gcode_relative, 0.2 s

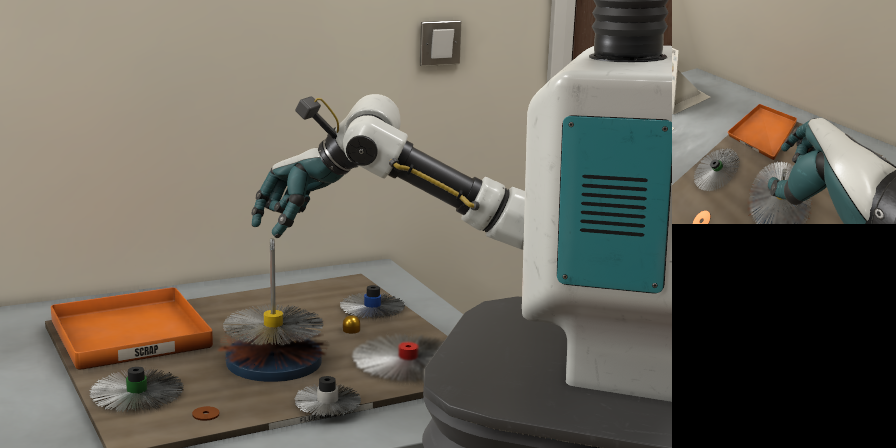R 540 -391 998, 31 43 -85, 81 -58 0, 28, tips 15 17 124, 16 77 126, 7 43 74, -10 40 66, -21 39 60. Base. Camera -97 1001 1468, 34 -89 -29, -93 -36 0

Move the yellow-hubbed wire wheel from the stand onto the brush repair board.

G91 G1 X-4.5 Y-5.1 Z-18.4 A0.0 B0.0 C0.0 S27.6
